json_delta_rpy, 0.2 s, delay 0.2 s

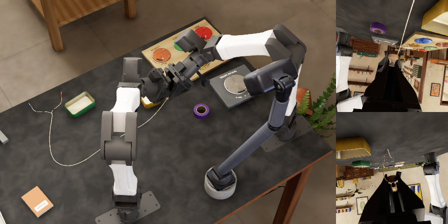R 327 1 103, -7 85 -52, -99 -10 -3, 21. L 325 11 124, 7 -87 -49, 100 6 3, 13. Camera -672 563 1595, 51 -29 -81, -49 -87 0

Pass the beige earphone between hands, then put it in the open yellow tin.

{"right": {"position": {"x": 9.3, "y": -2.6, "z": -5.8}, "rotation": {"roll": -2.8, "pitch": 0.4, "yaw": -3.2}, "grip": 0.22}, "left": {"position": {"x": -0.4, "y": 36.1, "z": 14.6}, "rotation": {"roll": 1.5, "pitch": 0.3, "yaw": 1.1}, "grip": 0.20}}
